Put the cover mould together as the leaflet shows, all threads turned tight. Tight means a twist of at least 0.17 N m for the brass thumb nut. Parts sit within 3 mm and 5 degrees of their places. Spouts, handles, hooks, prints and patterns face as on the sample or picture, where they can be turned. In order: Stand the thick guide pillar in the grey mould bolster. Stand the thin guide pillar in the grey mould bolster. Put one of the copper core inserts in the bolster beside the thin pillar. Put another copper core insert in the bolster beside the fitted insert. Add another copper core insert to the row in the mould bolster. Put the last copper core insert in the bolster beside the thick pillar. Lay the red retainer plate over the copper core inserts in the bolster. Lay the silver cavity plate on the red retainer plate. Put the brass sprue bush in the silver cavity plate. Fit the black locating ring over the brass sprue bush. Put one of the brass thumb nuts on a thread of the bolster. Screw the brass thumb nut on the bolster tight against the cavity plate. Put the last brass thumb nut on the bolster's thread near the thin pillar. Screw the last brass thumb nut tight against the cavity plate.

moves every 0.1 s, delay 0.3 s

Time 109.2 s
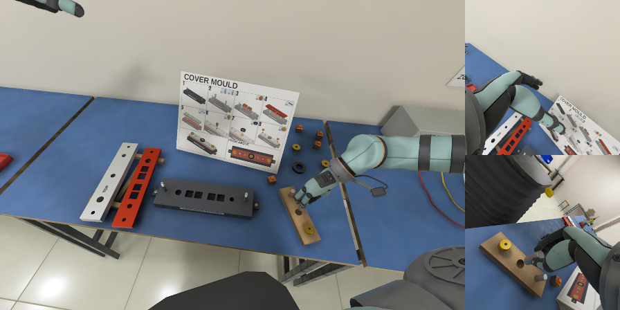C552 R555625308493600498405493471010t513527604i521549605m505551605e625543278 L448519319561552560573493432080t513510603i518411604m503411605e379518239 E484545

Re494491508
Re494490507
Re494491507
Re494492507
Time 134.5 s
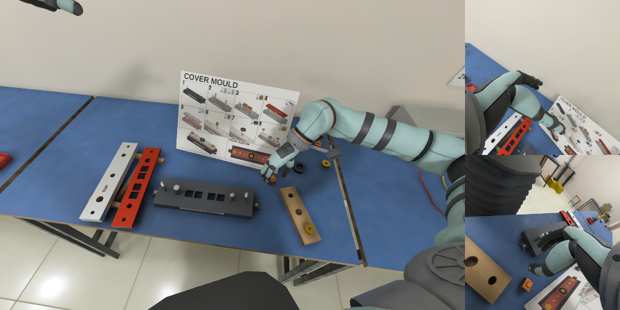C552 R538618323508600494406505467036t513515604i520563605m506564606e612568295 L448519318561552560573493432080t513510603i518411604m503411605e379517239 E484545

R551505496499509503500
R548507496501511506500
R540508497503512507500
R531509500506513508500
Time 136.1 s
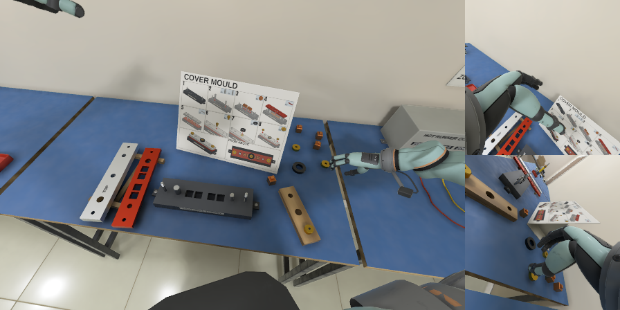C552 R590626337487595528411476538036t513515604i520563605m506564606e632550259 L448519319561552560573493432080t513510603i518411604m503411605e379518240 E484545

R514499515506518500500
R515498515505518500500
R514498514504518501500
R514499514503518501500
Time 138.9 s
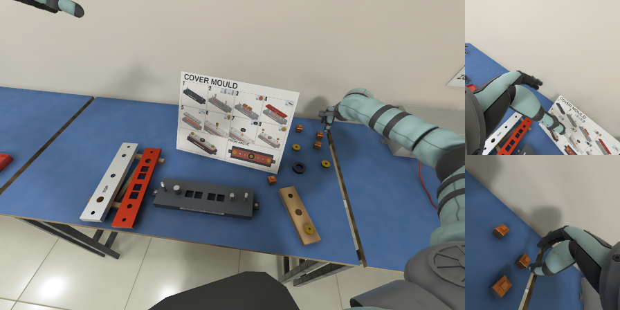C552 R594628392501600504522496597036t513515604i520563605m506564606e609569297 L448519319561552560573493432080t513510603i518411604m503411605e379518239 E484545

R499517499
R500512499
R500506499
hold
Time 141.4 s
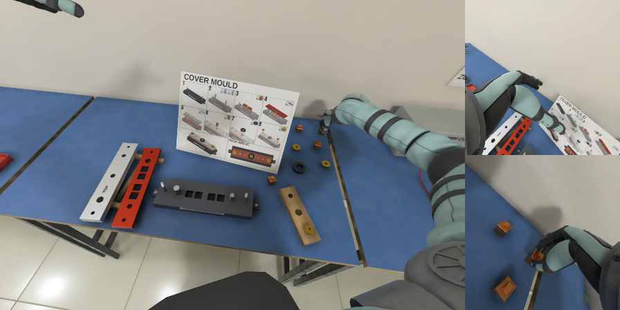C552 R594632392501600504523496597017t513523604i520553605m505553605e608572298 L448519319561552560573493432080t513510603i518411604m503411605e379518239 E484545

hold
R498496493
R495493485
R492490475e516487487
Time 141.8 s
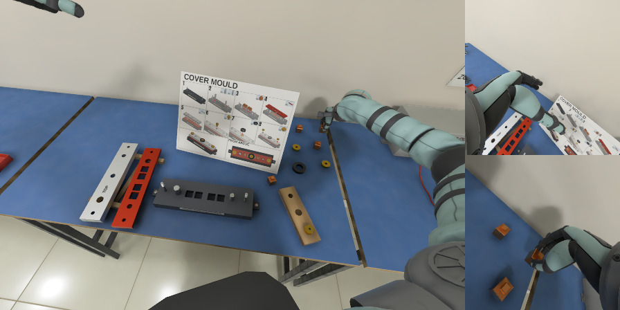C552 R594629392501600504522496597017t513523604i520553605m505553605e608570297 L448519319561552560573493432080t513510603i518411604m503411605e379518239 E484545

R488488466500500501500
R482487459
R478486456
R474487456499499501500
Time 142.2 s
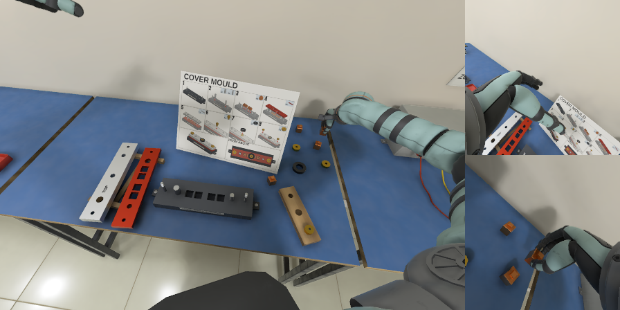C552 R592627384501600504523496597017t513523604i520553605m505553605e613567293 L448519318561552560573493432080t513510603i518411604m503411605e379517239 E484545

R471488457
R467489460499498501500
R464491462499498502500
R461493465499498502500
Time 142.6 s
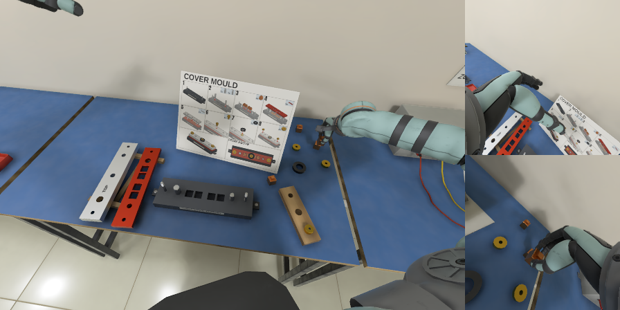C552 R581622366500600504522496598017t513523604i520553605m505553605e621558285 L448519319561552560573493432080t513510603i518411604m503411605e379517239 E484545

R458494468499498501500
R455496473499497501500
R453498477499497501500
R452499481499497501500
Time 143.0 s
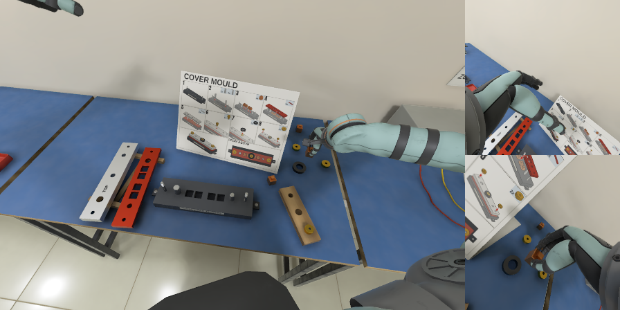C552 R565619350498600504519497598017t513523604i520553605m505553605e622556283 L448519319561552560573493432080t513510603i518411604m503411605e379518239 E484545

R450501484499497501500
R450503486500497500500
R450504487500497500500e461528526
R450505488500497500500e457525525
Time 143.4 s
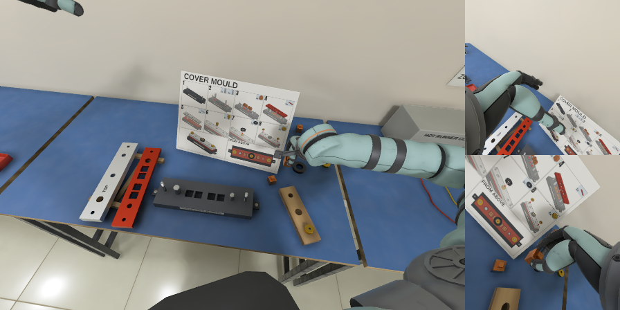C552 R547619341497600503516498599017t513523604i520553605m505553605e616567291 L448519319561552560573493432080t513510603i518411604m503411605e379518239 E484545

R450506489500497500500e454524521
R451508487500498500500
R453509483500499499500
R458509479500499499500
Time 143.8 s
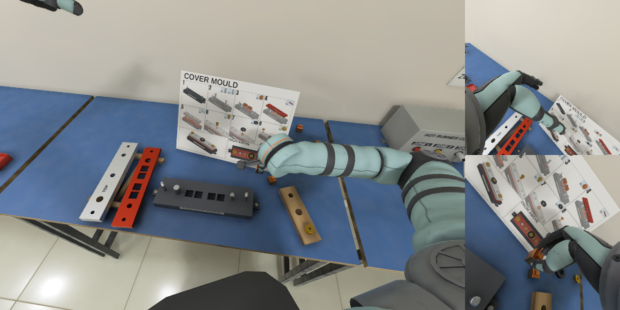C552 R525621335497600502511498599017t513523604i520553605m505553605e598580302 L448519318561552560573493432080t513510603i518411604m503411605e379517239 E484545

R464509475500499499500t500519494
R474509475500500499500
R483507477
R490507482500500500500
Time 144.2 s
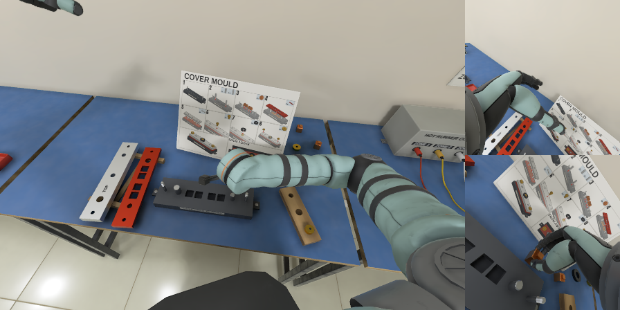C552 R502626327499600502509498600017t513523604i520553605m505553605e578590307 L448519318561552560573493432080t513510603i518411604m503411605e379517239 E484545

R496508488
R499504494
hold
R501498499
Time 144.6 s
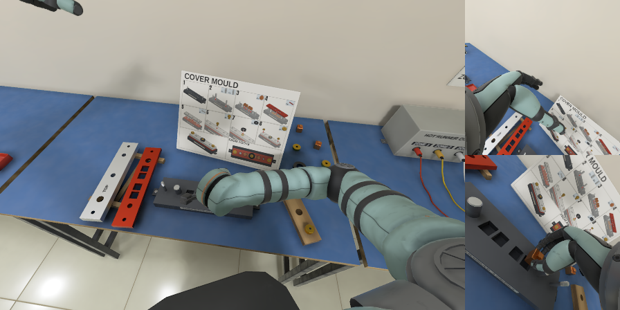C552 R495630319500600502509498600017t512523604i520553605m505553605e567597306 L448519318561552560573493432080t513510603i518411604m503411605e379517239 E484545

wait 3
R501498499500501499500
R502498499
hold
hold
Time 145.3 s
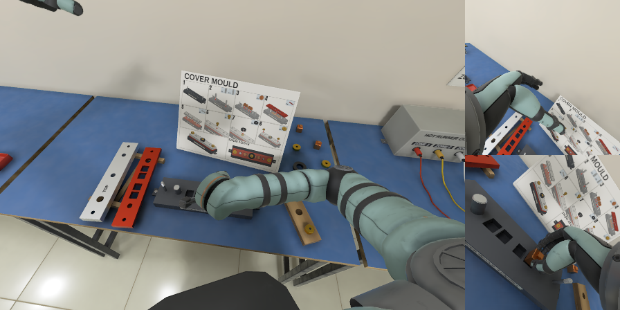C552 R495632317500600502509498600017t512523604i520553605m505553605e566598305 L448519318561552560573493432080t513510603i518411604m503411605e379517239 E484545

R500499499500501501500t502519493
R500500499
R500501499500501500500
R500502499
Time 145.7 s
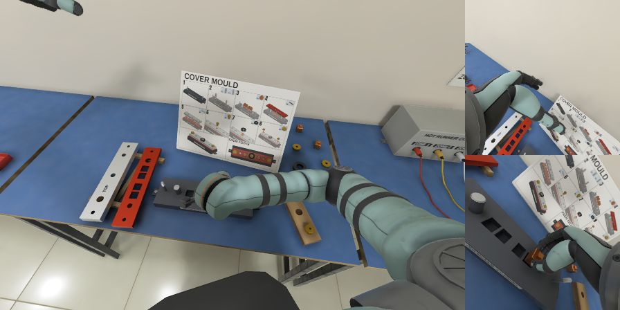C552 R495632317500600502510498599017t512523604i520553605m505553605e566598305 L448519318561552560573493432080t513510603i518411604m503411605e379517239 E484545

R500503499
R501503499
R501503498
hold
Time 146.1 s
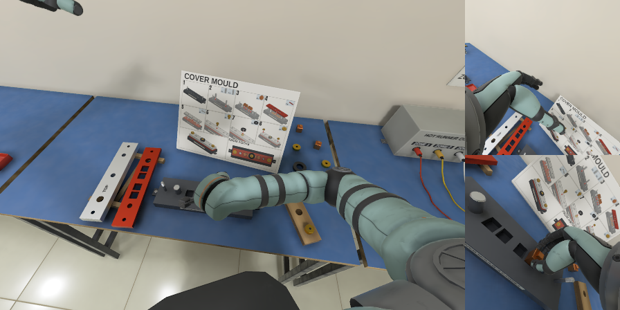C552 R495633317500600502511498599017t513523604i520553605m505553605e566599304 L448519318561552560573493432080t513510603i518411604m503411605e379517239 E484545

hold
hold
R501504499t503523493i498490497m500489496
R501506498t504529489i497486496m500486494
R501508498t504530488i498486495e501499501
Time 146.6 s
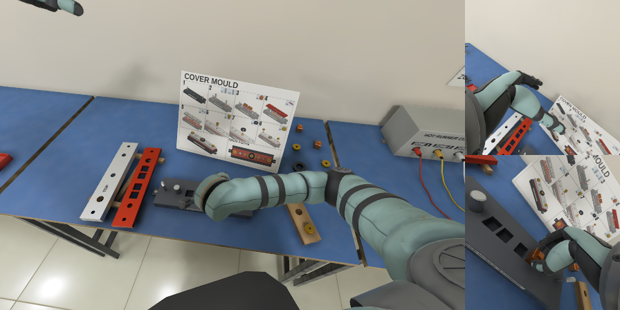C552 R495633318500600502511498599017t513523604i520553605m505553605e566599304 L448519319561552560573493432080t513510603i518411604m503411605e379518240 E484545

R501510498i498485495
R501511498m499485493
R501512498
hold
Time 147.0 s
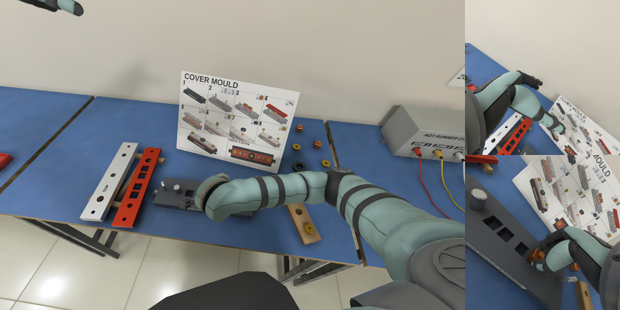C552 R495634318500600503511497599017t513524604i519553605m505553605e566598305 L448519319561552560573493432080t513510603i518411604m503411605e379518240 E484545

hold
R501508498
hold
R501508498
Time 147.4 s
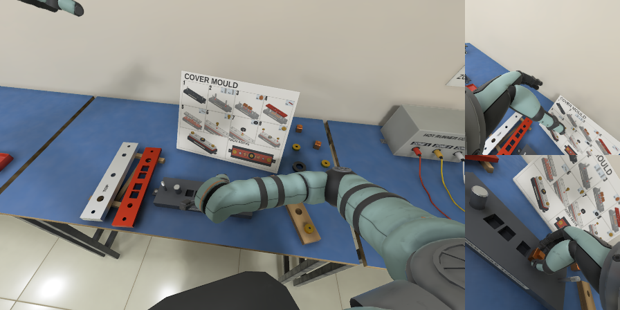C552 R495636318500600503511497599016t513524604i519553605m505553605e566599305 L448519319561552560573493432080t513510603i518411604m503411605e379518240 E484545

R502510498
R502512498
R502512498
hold
hold
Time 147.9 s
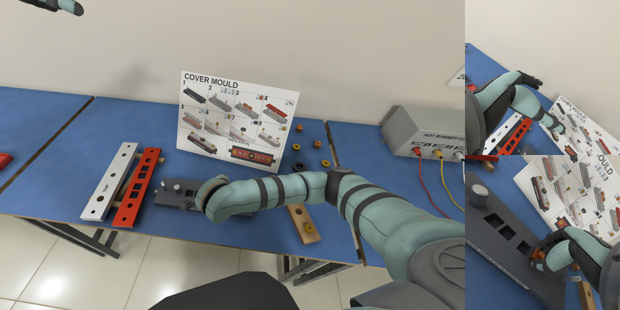C552 R495636318500600503511497599016t513524604i519553605m505553605e566599305 L448519319561552560573493432080t513510603i518411604m503411605e379518240 E484545

hold
R502508499t504531486i498484494m500484493
R501504499
R501501499
R500500499t502525491i498488496m498488495
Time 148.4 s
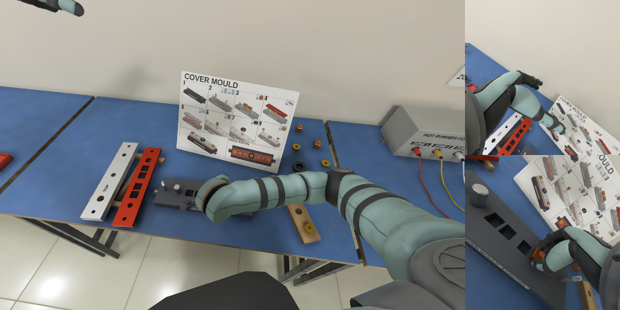C552 R495637318500600503511498599016t513524604i519553605m505553605e566599305 L448519319561552560573493432080t513510603i518411604m503411605e379518241 E484545

R500500499t500509498i499496499m499496499
R500500499t499500500i500501500m499500500
R500500499t500499500i500502500m500501500
Rt500499500i500502500m500502500
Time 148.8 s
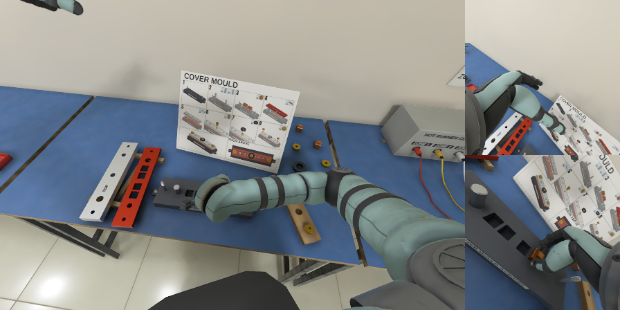C552 R495636317500600502511498599017t513523604i519553605m507553605e566599304 L448518319561552560573493432080t513510603i518411604m503411605e379518240 E484545

Rt500499500i500502500m500502500
Rt500496500i500505500m500506500
Rm499505500
Rt500496500m499504500
Rt500497500
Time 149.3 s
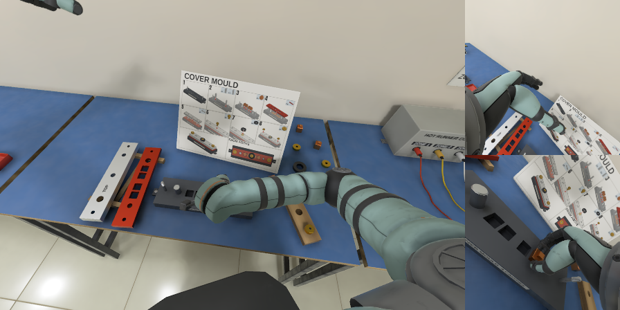C552 R495636317500600502511498599023t513521604i520556605m507556605e566599304 L448518318561552560573493432080t513510603i518411604m503411605e379517239 E484545

Rt500497500
R500496498501500500500
R500494498502500500500t500502500i500498500m500497500
R500495498t500505500i500496500m500495500
Rm500495500
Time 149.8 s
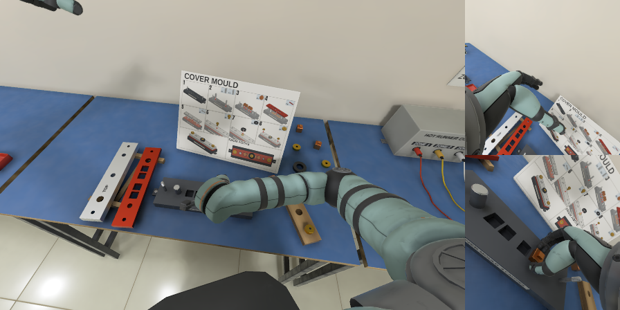C552 R495636317500600502511498599030t513517604i519560605m506560605e566599304 L448518318561552560573493432080t513510603i518411604m503411605e379517239 E484545

Rt500505500i501496500m500495500
Rt500504500i501496500m500495500
Rt500504500i500495500m499500500
Rt499500500i500499500m499499499
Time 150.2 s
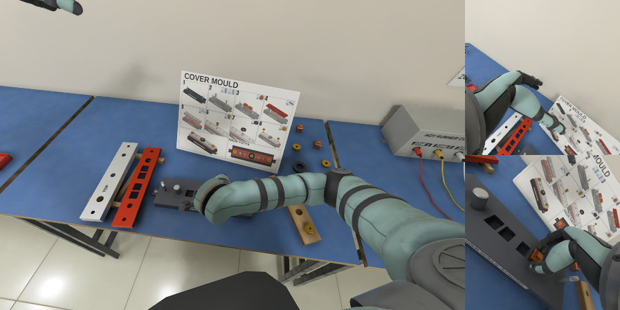C552 R495635317500600504511496599024t513520604i519557605m506556605e566599304 L448519318561552560573493432080t513510603i518411604m503411605e379517239 E484545

Rt501512497i499495498m499493497
Rt502524491i498489496m499487494
Rt504532485i497484493m499483492
R501499499t504530486i498484494
Rt503524490i498486495m500486494
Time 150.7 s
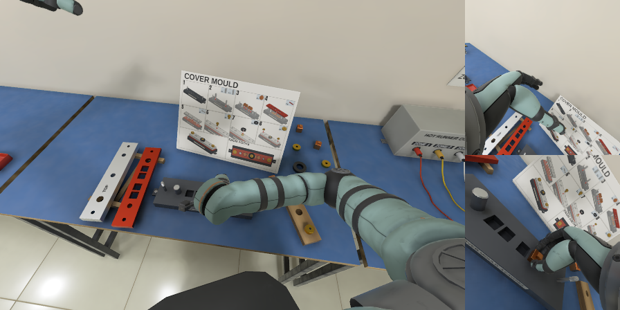C552 R495635317500600504511496599018t513524604i520554605m505554605e566599304 L448519318561552560573493432080t513510603i518411604m503411605e379517239 E484545

Rt502519493i499489497m501488496
Rt501514496i499492498m501491497
Rt501509498i499494499m500493498
Rt500504499i499497499m500496499
R501503498
R501507497
R501509497
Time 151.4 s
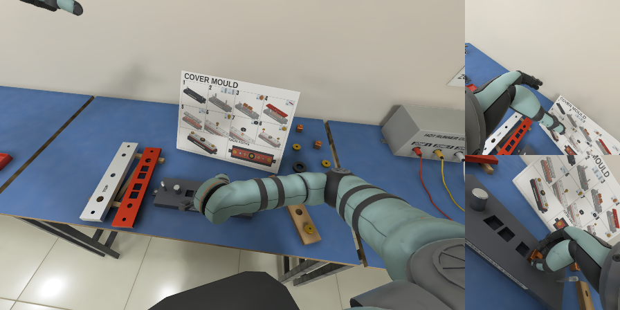C552 R495635317500600504511496599017t513524604i520554605m506553605e566599304 L448519318561552560573493432080t513510603i518411604m503411605e379517239 E484545

R501510497t500507498
Rt501508498i500495499m499494498
Rt501509498
Rt501510498i499493498m499492497
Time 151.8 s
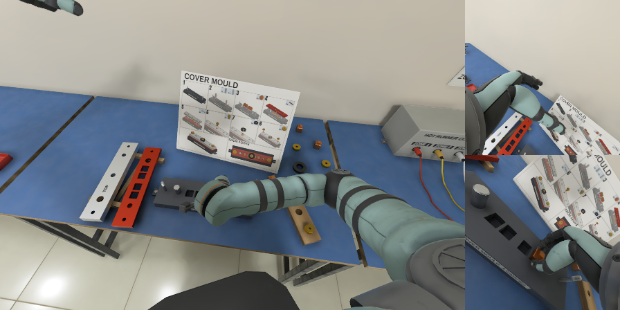C552 R495636317500600504511496599018t513524604i520555605m506555606e566600304 L448519319561552560573493432080t513510603i518411604m503411605e379518239 E484545

hold
Rt501512497i499492498m500491497
R501502499
R501499499t501510498i499494499m500493498
R500499499t500503499i500498499m499498499
Rt500500499i500501500m499501500
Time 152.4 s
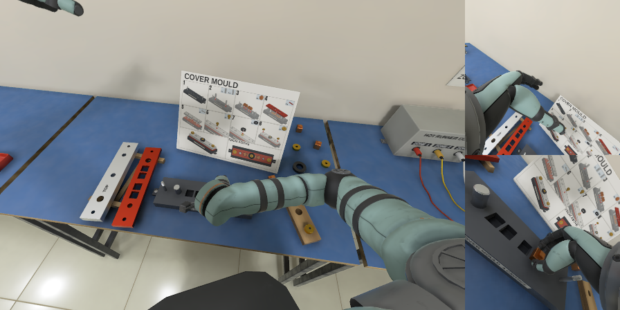C552 R495637317500600504511496599018t513524604i520555605m505555605e566600304 L448519319561552560573493432080t513510603i518411604m503411605e379518240 E484545

Rt500499500i500502500m500502500
Rt500499500i500503500m500502500
Rt500499500m500502500
R501498499
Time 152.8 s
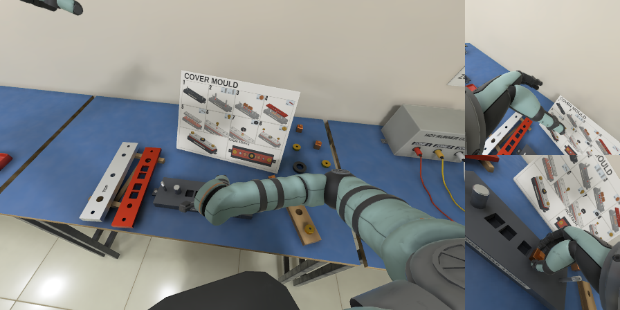C552 R495636317500600504511496599020t512523604i520555605m505555605e566600303 L448519318561552560573493432080t513510603i518411604m503411605e379517239 E484545

R501495499t500498500e499496503
R501492499t500499500m500502500
R501491499t500499501
R501491499t500499501i500501500m500501500
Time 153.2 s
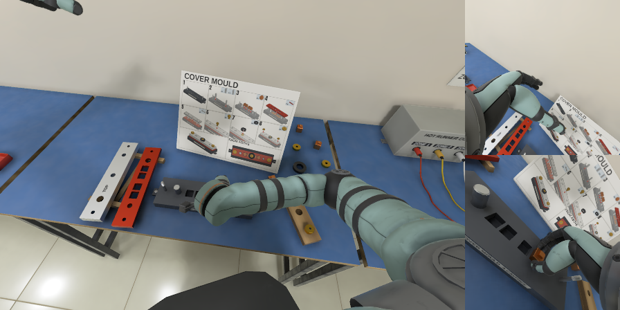C552 R495636317500600504511496599023t512522604i520558605m505558605e566600303 L448519318561552560573493432080t513510603i518411604m503411605e379517239 E484545

hold
R500497500
hold
Rt501505500i500496500m500495500
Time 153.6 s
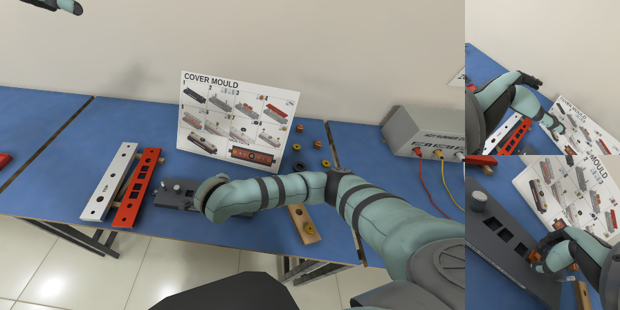C552 R495633317500600504511496599026t512520604i520559605m505559605e566599304 L448519318561552560573493432080t513510603i518411604m503411605e379517239 E484545

hold
Rt500505500i500496500m500494500
Rt500504500i500496500m500494500
Rt500504500i500496500m500494500
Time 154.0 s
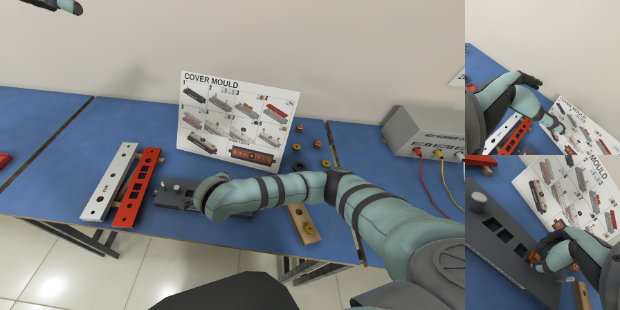C552 R495633317500600504511496599022t513522604i520557605m505557606e565599304 L448519318561552560573493432080t513510603i518411604m503411605e379517239 E484545

Rt500504500i500496500m500494500
Rt500504500i500495500m500494500
Rt500504500i500495500m500498499
Rt500499500i500495500m500500499
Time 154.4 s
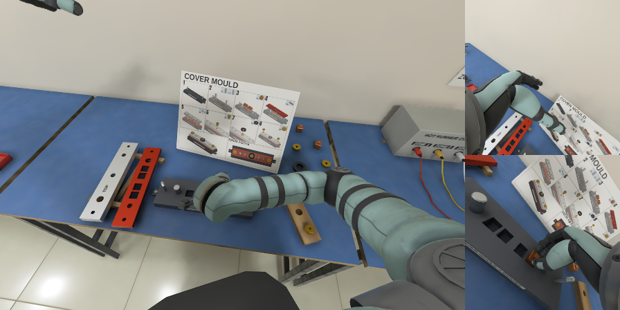C552 R495633317500600504511496599012t513527604i520553605m505551606e565599304 L448519318561552560573493432080t513510603i518411604m503411605e379517239 E484545

Rt500499500i500495500
Rt500502499i500497500m500499499
Rt501512496i499496498m500494497
R501499498t502520493i498493496m499490496
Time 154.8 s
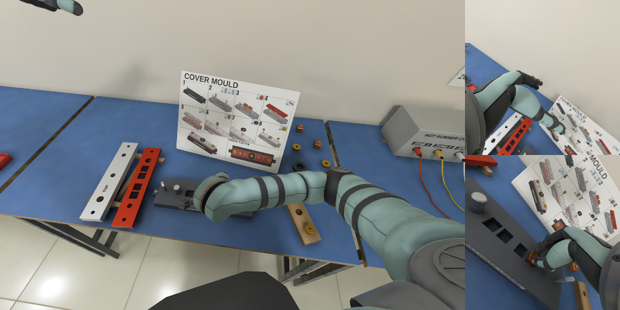C552 R495633317500600504511496599007t513528605i520547606m505549606e565599304 L448519318561552560573493432080t513510603i518411604m503411605e379517239 E484545

Rt502518494
R501499499t501510497i499498499m499494498
Rt500503499i500501500m500496498
Ri500501501m500495498
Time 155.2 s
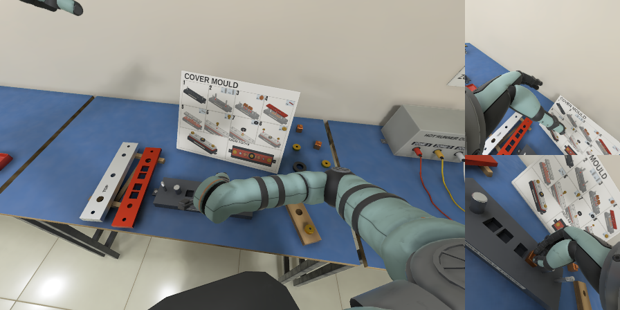C552 R495633317500600504511496599001t513532604i520544604m505547605e565599304 L448519318561552560573493432080t513510603i518411604m503411605e379517239 E484545

hold
Rt500504499i500501501
R501502499
R501505499
R502508498
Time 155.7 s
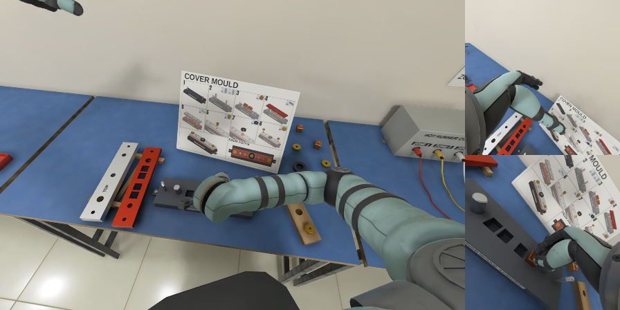C552 R495633317500600504511496599001t513532604i520544604m505547605e565599304 L448519319561552560573493432080t513510603i518411604m503411605e379518239 E484545

R502511498
R502512498t501506498i500501500m500497499
hold
hold
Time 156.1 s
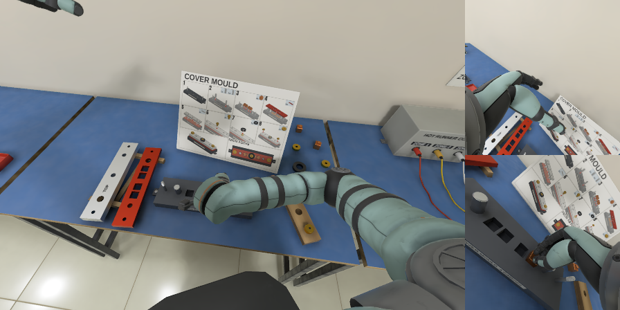C552 R495633317500600505511496599002t513531604i520544604m505548605e565599305 L448519319561552560573493432080t513510603i518411604m503411605e379518240 E484545

Rt501509498i499500500m500495499
hold
R502508498
R502506499
R501503499
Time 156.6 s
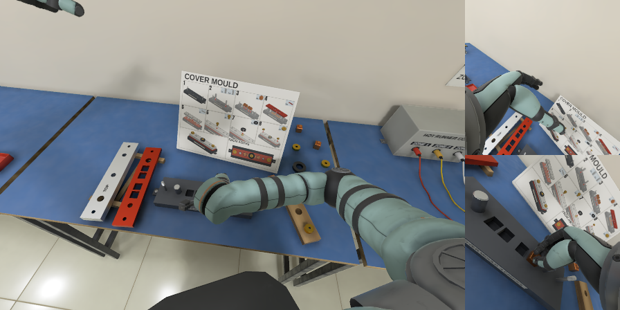C552 R495634318500600504511496599003t512530604i519544604m505549604e565599305 L448519319561552560573493432080t513510603i518411604m503411605e379518241 E484545

R501500499t502510496i500499499m500494498
R501499500t501505498i500499500m500497499
Rt500499500i500501500m500500499
Rt500499500m500502500
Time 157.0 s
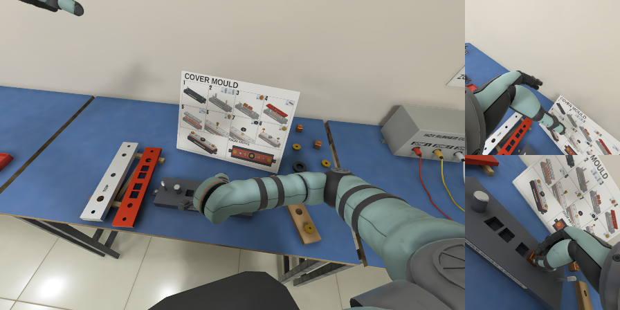C552 R495633317500600504511496599003t512531605i519544604m505549605e565599304 L448519319561552560573493432080t513510603i518411604m503411605e379518240 E484545

Rt500498500i500503500m500502500
Rt500498500i500503500m500503500
Rt500497500i500504501m500503500
Rt501495500i501509501m500505500
R502499499t501496500i501511502m500503501
Ri501511502
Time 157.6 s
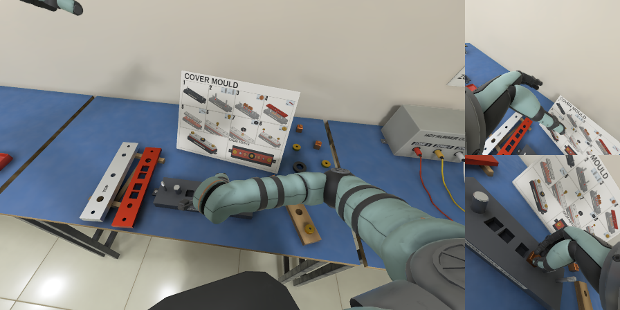C552 R495633317500600504511496599006t511529604i519544603m505550605e565599304 L448519319561552560573493432080t513510603i518411604m503411605e379517239 E484545

Ri501504501
R502496499i500499500
R506490499500499500500i500498500
R513484501499497500500t500494500i500504500m500506500
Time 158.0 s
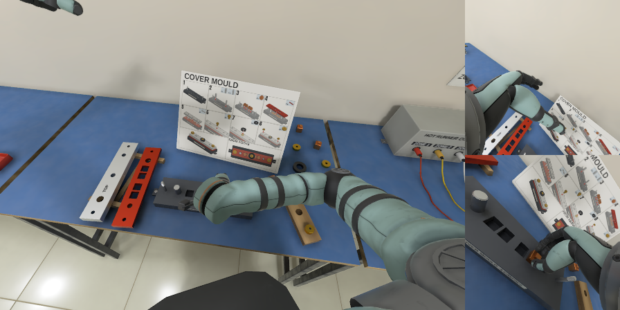C552 R495634317500600504511496599017t512524604i520554605m505555605e565599304 L448519318561552560573493432080t513510603i518411604m503411605e379517239 E484545

R523478505499496500500t500491500i500508500m500509500
R532475509499496501500i500508500e536478506
R540476512499496500500
R544479516500496499500
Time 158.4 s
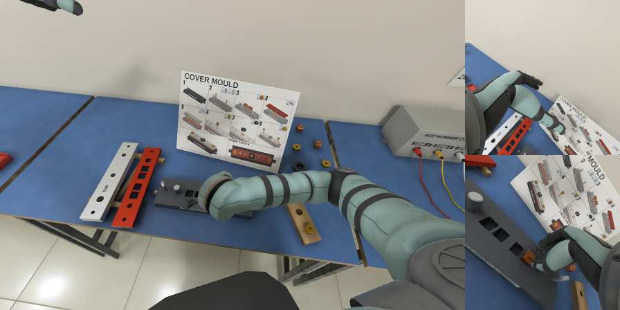C552 R498630317500600503509497600020t512523604i520556605m505556605e569598304 L448519318561552560573493432080t513510603i518411604m503411605e379517239 E484545

R545482518500497500500
R546485520
R546488522500499499500
R545491523
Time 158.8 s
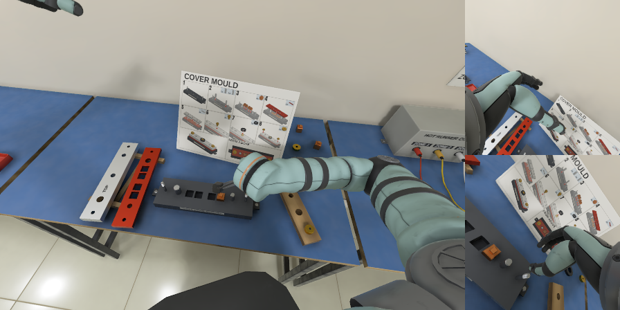C552 R514620323500600502503498600035t512515604i520564605m505563605e588587305 L448519318561552560573493432080t513510603i518411604m503411605e379517239 E484545

R544493524500500499500
R544495525500501498500
R544497526
R543499527500502499500
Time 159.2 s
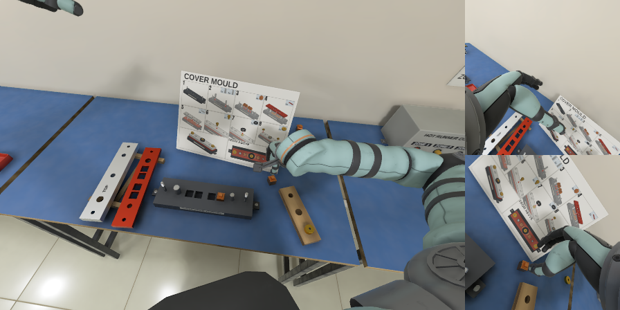C552 R534615333500600502500498600036t512515604i520564605m505564605e608574296 L448519319561552560573493432080t513510603i518411604m503411605e379518239 E484545

R542500528
R541501529501502499500
R540502530501503499500
R539503532501503499500
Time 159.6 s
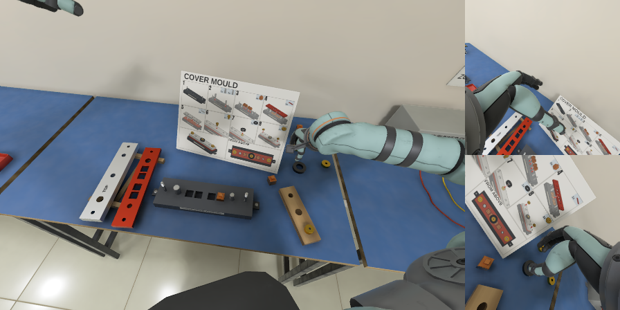C552 R554614346502600501502499600036t512515604i520564605m505564605e619563287 L448519319561552560573493432080t513510603i518411604m503411605e379518239 E484545

R537504534501503499500
R535506535501504499500
R532508537501504499500
R526509540501504499500
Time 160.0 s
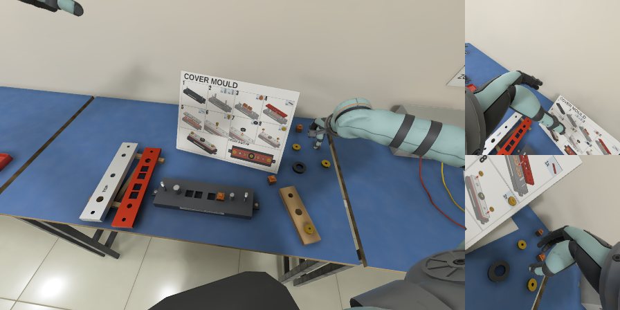C552 R572616360503600502505498600036t512515604i520564605m505564605e622559284 L448519319561552560573493432080t513510603i518411604m503411605e379518239 E484545

R520510543502505500500
R508511545502505500500
R491511545501505500500
R476509537501504501500
